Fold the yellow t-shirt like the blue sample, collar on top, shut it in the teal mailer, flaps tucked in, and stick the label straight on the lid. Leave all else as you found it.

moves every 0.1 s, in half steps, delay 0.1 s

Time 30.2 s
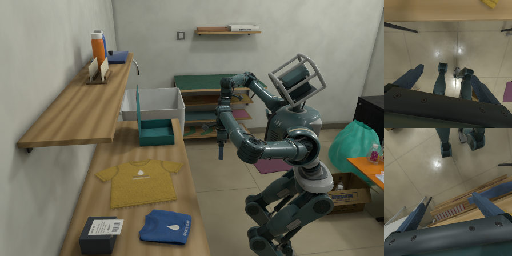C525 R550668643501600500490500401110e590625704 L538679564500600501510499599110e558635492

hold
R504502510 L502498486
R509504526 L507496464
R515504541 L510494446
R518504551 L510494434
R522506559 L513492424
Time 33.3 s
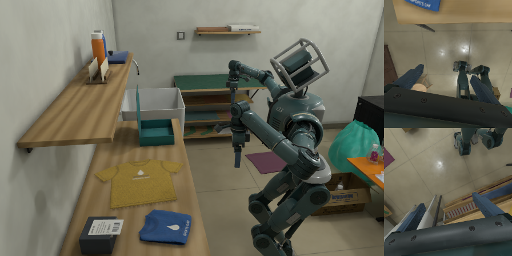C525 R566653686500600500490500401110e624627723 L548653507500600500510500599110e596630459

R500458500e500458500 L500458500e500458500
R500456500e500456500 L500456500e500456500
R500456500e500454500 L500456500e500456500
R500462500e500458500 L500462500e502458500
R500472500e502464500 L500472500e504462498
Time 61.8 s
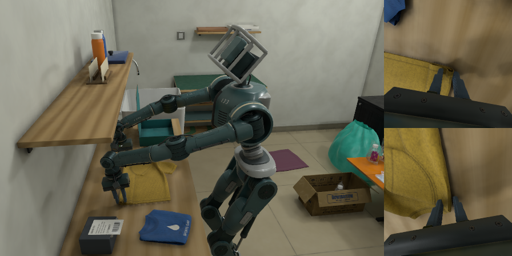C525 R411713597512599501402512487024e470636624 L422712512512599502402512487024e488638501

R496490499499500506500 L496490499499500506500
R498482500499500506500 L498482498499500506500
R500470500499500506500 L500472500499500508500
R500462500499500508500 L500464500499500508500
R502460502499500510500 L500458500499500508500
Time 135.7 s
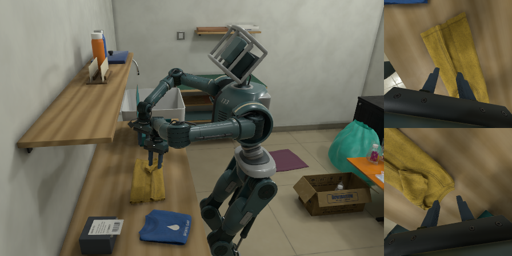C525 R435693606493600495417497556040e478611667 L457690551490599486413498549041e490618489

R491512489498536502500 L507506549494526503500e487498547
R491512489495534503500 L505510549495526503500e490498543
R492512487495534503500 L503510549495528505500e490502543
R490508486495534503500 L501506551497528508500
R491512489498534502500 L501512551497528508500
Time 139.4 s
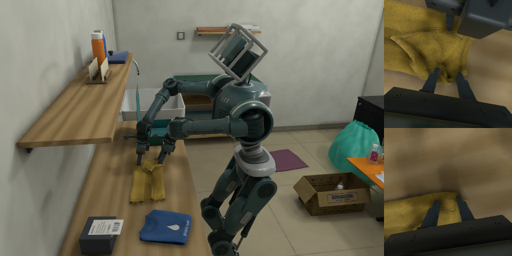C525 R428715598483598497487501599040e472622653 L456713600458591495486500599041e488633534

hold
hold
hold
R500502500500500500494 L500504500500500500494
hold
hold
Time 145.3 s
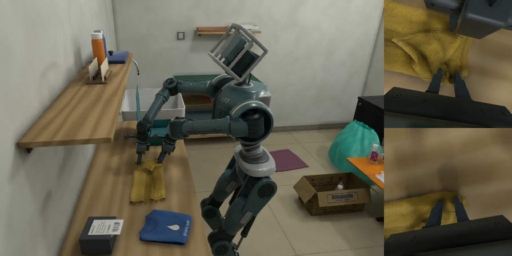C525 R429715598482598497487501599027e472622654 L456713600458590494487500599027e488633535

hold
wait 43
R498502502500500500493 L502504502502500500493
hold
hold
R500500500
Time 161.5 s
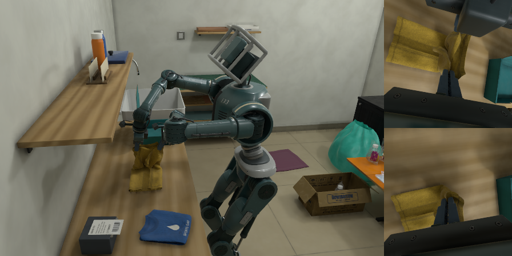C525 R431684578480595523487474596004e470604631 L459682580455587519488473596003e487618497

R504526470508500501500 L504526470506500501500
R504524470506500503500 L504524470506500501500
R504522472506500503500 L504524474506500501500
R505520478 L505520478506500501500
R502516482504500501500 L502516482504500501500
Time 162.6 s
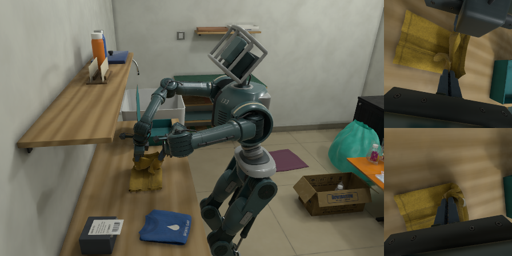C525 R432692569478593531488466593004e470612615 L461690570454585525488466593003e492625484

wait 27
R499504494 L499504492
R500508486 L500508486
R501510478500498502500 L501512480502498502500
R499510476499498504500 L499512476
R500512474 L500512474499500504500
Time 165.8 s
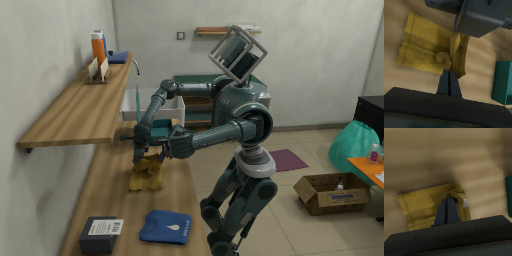C525 R432693566477593530487466593004e471613613 L460692568453585525488465593003e493625482

R500514474500500502500 L500514474
R500516472499498504500 L500516472500498502500
R500516470499498504500 L500516470499498504500
R502514470499498504500 L500516472499498504500
R500514472 L502514474
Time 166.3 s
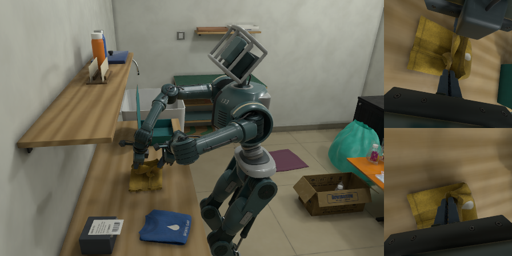C525 R432698558474592530487466593004e473617605 L460696560450583524488465593003e497628475

R499514476499500504500 L502514474500498502500
R499514476 L499514476499498504500
R499512478499498504500 L499514478
R501514480 L501514480499500504500
R501514480499498504500e508520485 L501514482
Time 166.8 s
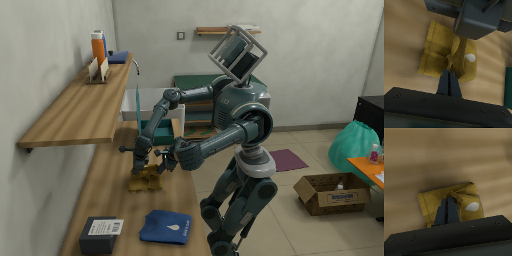C525 R432701552472591530488466593004e475622598 L460699554448582524488465593003e501630470

R501514482e508524487 L501514482500498502500
R501514482500500502500e510522485 L499514482499498504500
R498512484499500504500 L500514484
R498512484499498504500 L500512484500500502500
R500512484 L500510486
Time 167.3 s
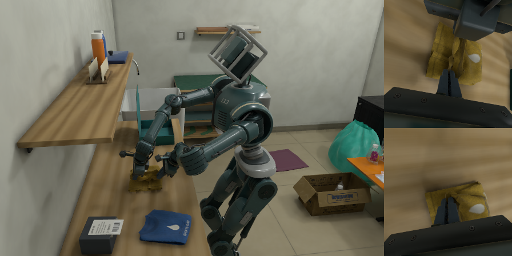C525 R432705547468590529488466593004e478627594 L460704548445580523488465593003e504633467

R500510488500498502500 L500510488500498502500
R499508490 L499508490
L499506494
R500502498 L500502498
hold
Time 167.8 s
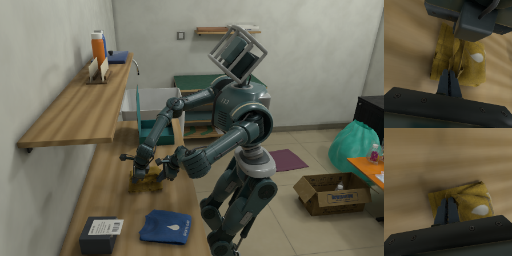C525 R432707543467590528487466593004e480630590 L460706545444580522487465593003e506634465

hold
hold
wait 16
R500500500500500500524 L500500498500500500525
R500500498498500500500 L501500496498500500500
R501500494496500499500 L501500494496500499500
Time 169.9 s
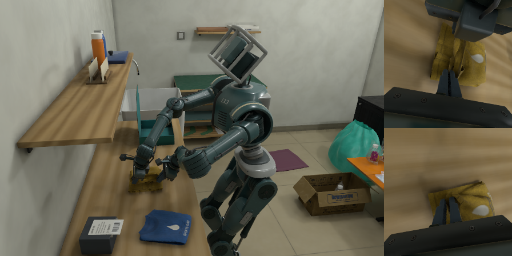C525 R432708543467590528487466593013e480630590 L460706545444580522487465593007e506634465

R501500492494500499500 L501500494494500499500
R501500492494500499500 L501500492494500499500
R501500490492500499500 L501500490494500499500
R502500488492500499500 L502500488492500499500
R502498486492500499500 L502500486490500499500
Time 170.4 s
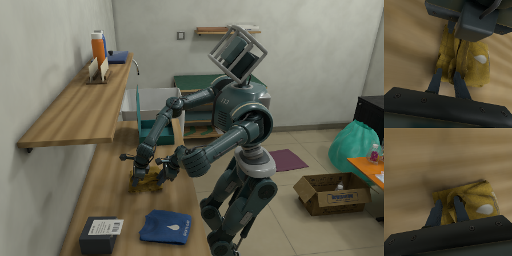C525 R432708541467592523487472595028e479629591 L461706543444581518487471595028e505633465

R502498484490500499500 L502498484490500499500
R503498480490500499500 L503498480490500499500
R503496478488500498500 L501496478488500498500
R503496476488500498500 L501496476488500498500
R503494478488500498500 L503496478488500498500
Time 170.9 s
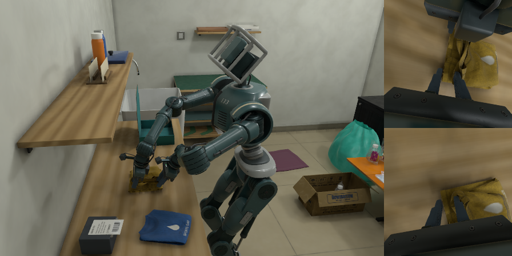C525 R433707536469594514487481597028e479629592 L461705538445583509487481597028e505630465

R503494476488500498500 L503494478488500498500
R503492480488500498500 L503492480488500498500
R502492482488500498500 L502492482488500498500
R500490486490500499500 L502490486490500499500
R501488490494500499500 L502486488492500499500
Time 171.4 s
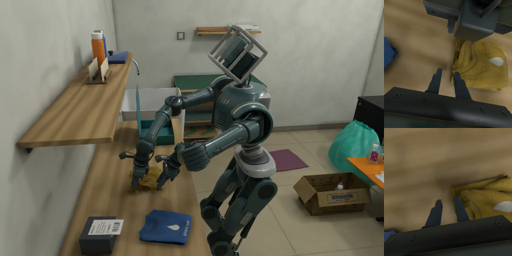C525 R434705530470595503487492599028e478628593 L462704532447585500487492599028e505627465

R501484492494500499500 L501484492494500499500
R501478492494500499500 L501478494496500499500
R501474492494500499500 L501472496496500499500
R501472494 L501470496496500499500
R501470496496500499500 L499470496496500499500
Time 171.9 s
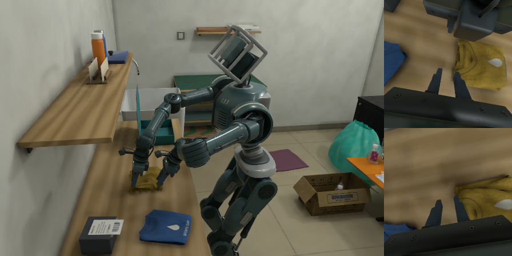C525 R434699528471596498487498599028e477625595 L462698530447585496487496599028e505623464

R503472496496500499500 L501474494496500499500e500474502
R500474498496500499500 L501476494496500499500e500476502
R499474506498500498500 L503478490498500498500
R496474516 L506480487501498496500
R495476523501500496500 L511484481501500494500
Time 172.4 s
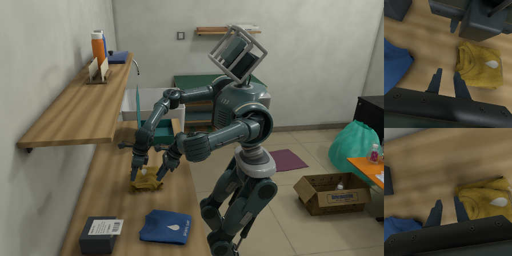C525 R434691528472596496487501599028e475621598 L463691528448585494487499599028e506617463

R494478531 L514486476499500494500
R495482538501500496500 L516484470501500494500
R496488542 L521486467501500494500
R500496544e485496546 L523486465501500494500
R502498547502500498500 L526486461501500494500
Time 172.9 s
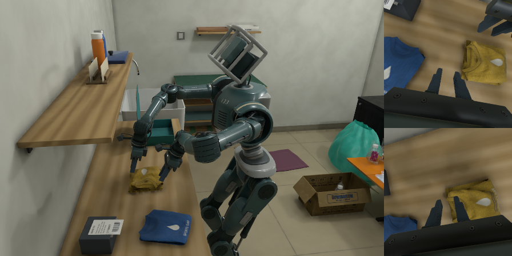C525 R433687538474597496487501599028e472616607 L468687520453588494487499599028e513614457

R505500553501500496500 L528486457501500494500
R506502559 L528488456499500494500
R505502565500500498500 L528488456499500492500
R506500570 L530488456501500492500
R506500572503500496500 L530490456501500494500
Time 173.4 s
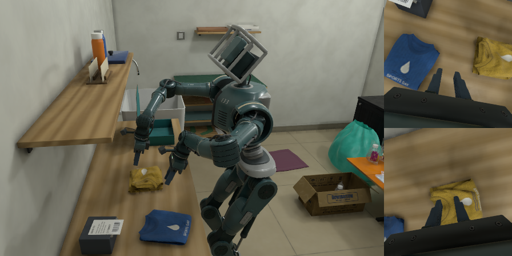C525 R434687552476597496487501599028e469615623 L474683510458591495487500599028e528612447

R508500572 L528490457501498494500
R508500572 L528490459501498494500
R506500574500500498500 L526490461501500494500
R506502572 L525492463
R507502568500500498500 L521492467499500496500
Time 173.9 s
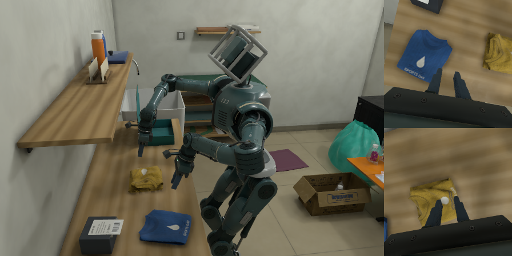C525 R436686574478597497487500599028e470613642 L483680497463593496487499599028e546614441

R506502561 L518492472499500496500
R504500557500500498500 L513494478501500496500
R505500549 L508496487
R505500539 L503498494
R501500522500500498500
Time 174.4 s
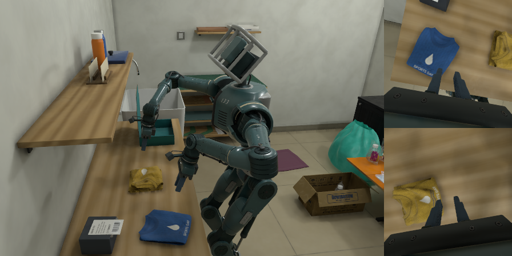C525 R438687589479598496486501599028e474612658 L487678492466594496487499599028e556617439

R499500508
hold
hold
R503506490500500500530e496494487
R506510483498500500500
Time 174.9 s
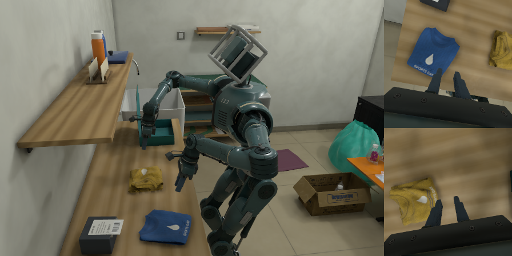C525 R438687591480598496487501599028e475612660 L487678491466594496487500599028e557617439

R508514475496500499500
R510516471496500499500
R511518467496500499500
R511518467494500499500
R511520467494500499500
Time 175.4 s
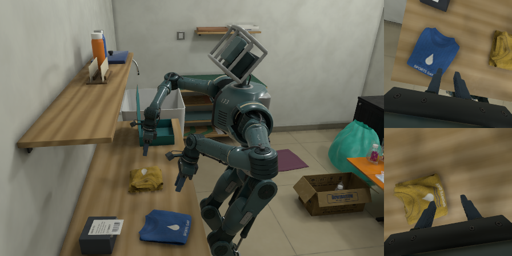C525 R440691583480598493486504599058e473614655 L487678491466594496487500599028e557617439

R511522467494500499500
R510522471496500499500
R510522475496500499500
R507522481
R504522488
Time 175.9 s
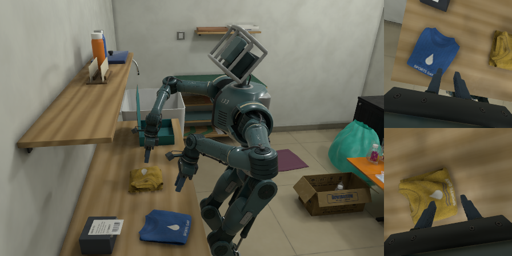C525 R443696576481598489487508599058e471618650 L487678491466594496487500599028e557617439

R501522494
R500522498
R500524498
R500524498
R500526498
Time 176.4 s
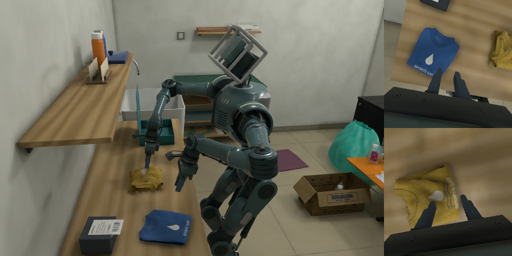C525 R443703574481598489486509599058e470622648 L487678491466594496487500599028e557617439

R500526500
R500526500
R500526500
R500524500
R500520500
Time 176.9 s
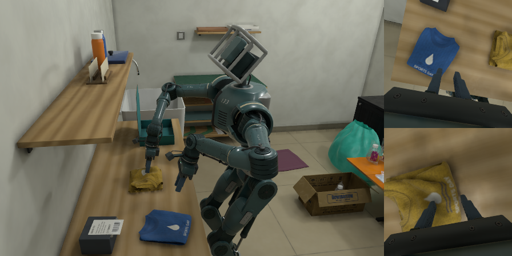C525 R443711574481598489487509599058e470626646 L487678491466594496487500599028e557617439

R500518498
R500516498e499502494
R500510500
hold
hold
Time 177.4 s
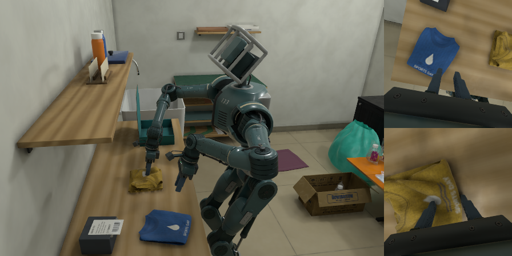C525 R443714574481597488486509599058e470628645 L487678491466594496487500599028e557617439

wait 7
R500504498500500500494
R501504496500500500490
R501504496
R501504496502502500490
R501502496
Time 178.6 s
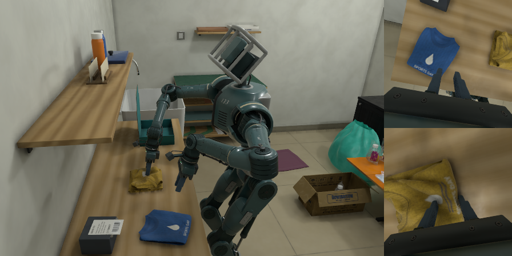C525 R444714573481597488486510599048e470628645 L487678491466594496487500599028e557617439

R501504496502500500493
R501504496
R501504496502500500493
R501502496
R501504496500500498493
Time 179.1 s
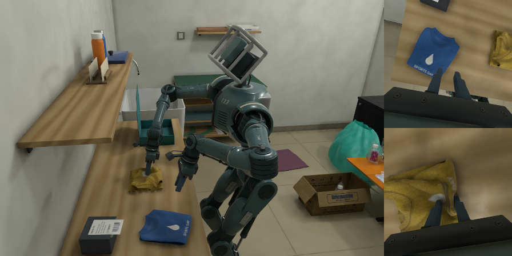C525 R444714571480597488487509599027e470628643 L487678491466594496487500599028e557617439

R503504494
R503504496502500500493
R501502496
R501502494502500500493
R503504494500500500493
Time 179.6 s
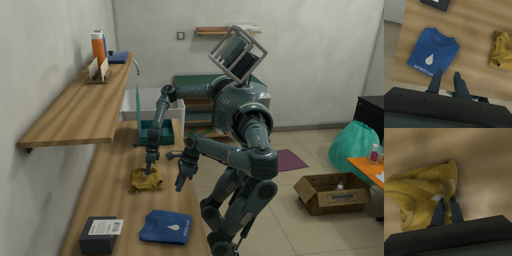C525 R444713570480597488487509599014e470628642 L487678491466594496487500599028e557617439

R503504494
R503504494
R503504492
hold
hold
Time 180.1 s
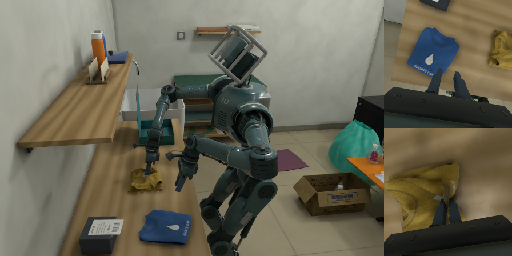C525 R444713568480597488487509599009e469628641 L487678492466594496487500599028e557617439

R500504500
hold
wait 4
R501498504498500498500
R501492510494500497500
R500486514492500499500
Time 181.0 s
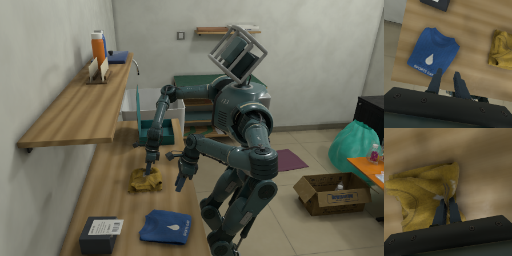C525 R444713569481597487487510599008e470628641 L487678491466594496487500599028e557617439

R500480516490500499500
R499478518490500499500
R499478520490500499500
R499476520488500498500
R499474520486500498500
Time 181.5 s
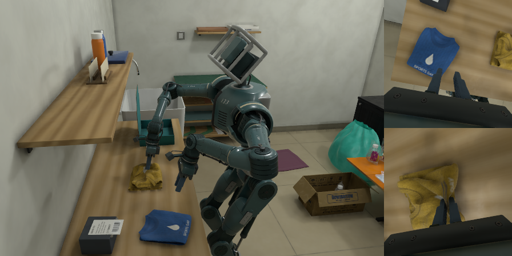C525 R444707573482596478487520597008e471626651 L487678491466594496487500599028e557617439

R501474520488500498500
R501474518490500499500
R499476518490500499500
R499480518490500499500
R500482514490500499500
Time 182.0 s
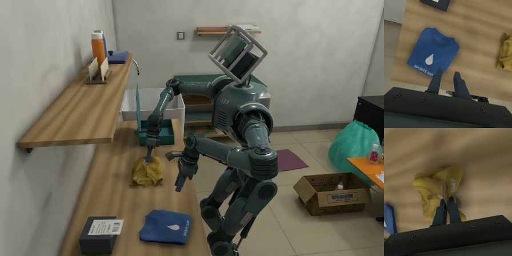C525 R444700579483593468488530595008e475624662 L487678491466594496487500599028e557617439

R500486512492500499500e509488519
R499492506e506492513
Re502502502
hold
hold
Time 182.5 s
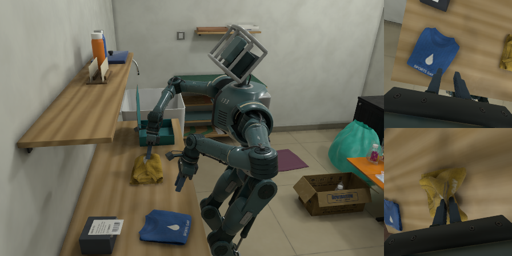C525 R444698581484592464488534593008e478623667 L487678492466594496487499599028e557617439

hold
L500500500
hold
R501496508498500500500
R503490519
R504484529496500499500
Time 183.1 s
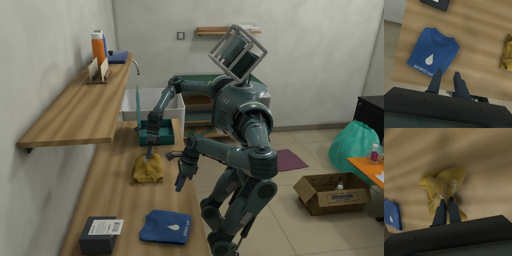C525 R444697582484592463488535593008e478623667 L487679491466594496487500599028e556617439

R503482533494500499500
R505480537492500499500
R506476541492500499500
R506474543492500501500
R506474545492500501500
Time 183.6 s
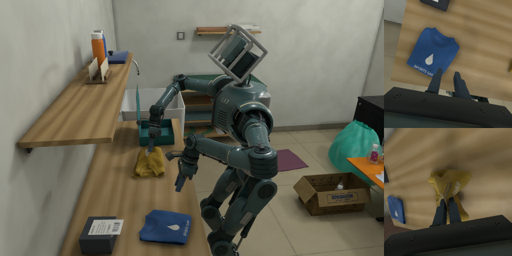C525 R446692592484589458488541591008e485622678 L487678492466594496487500599028e556617439

R507474547492500499500
R507474547492500499500
R506476547494500499500
R506476547494500499500
R506476547494500499500
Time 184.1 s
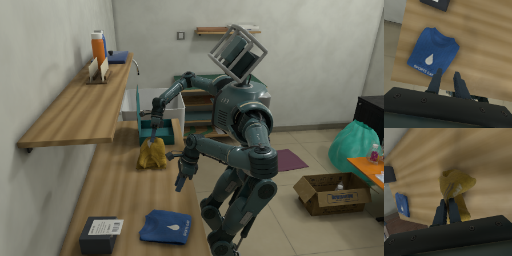C525 R448685605484586452488547588008e497621690 L487678492466594496487500599028e557617439

R506478547494500499500
R504478545494500499500
R504480543494500499500
R502480545496500499500
R502480547496500499500
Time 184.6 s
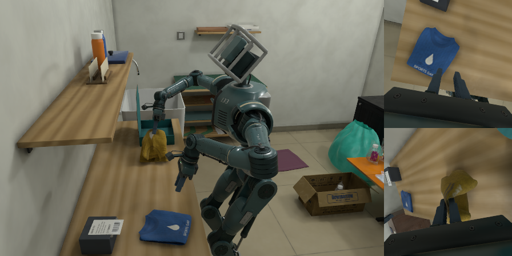C525 R449679617484583447488552585008e508621698 L487678492466594496487500599028e557617439

R502480547496502501500
R500482546496502501500
R500480546496500499500
R499482548
R497482548496500499500
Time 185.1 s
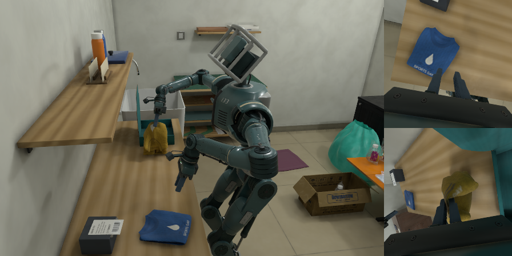C525 R449673630484581444489555583008e518620703 L487678492466594496487500599028e557617439

R498482546
R498482544496500499500
R498484542
R497486538498500500500
R497486536498500500500
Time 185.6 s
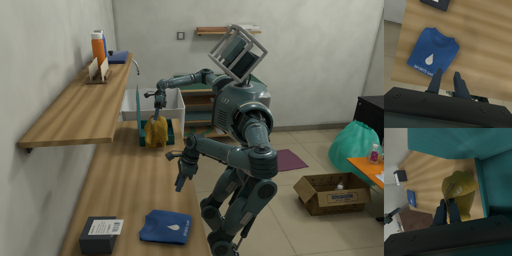C525 R449668642484580442489557581008e525620705 L487678492466594496487500599028e556617439

R500486532496500499500
R500488528
R499492518
hold
R500500500
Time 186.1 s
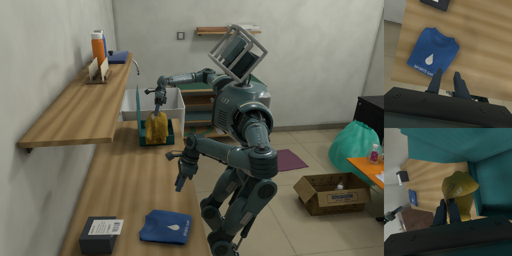C525 R449666649484578440489559580008e528620706 L487678492466594496487500599028e556617439

hold
R500500500
hold
hold
hold
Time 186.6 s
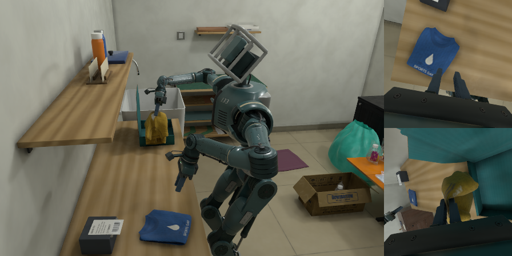C525 R449666649484579440489559580008e528620706 L487678492466594496487500599028e556617439

hold
hold
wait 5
R498502512
R497504522
R496506530
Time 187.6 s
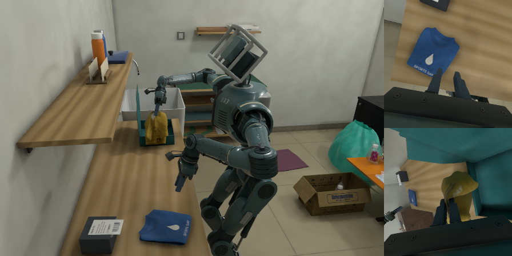C525 R448666650484579440489559580008e528620706 L487678491466594496487500599028e556617439

R493506535
R492506539
R494506540
R494508542
R494508544500500502500
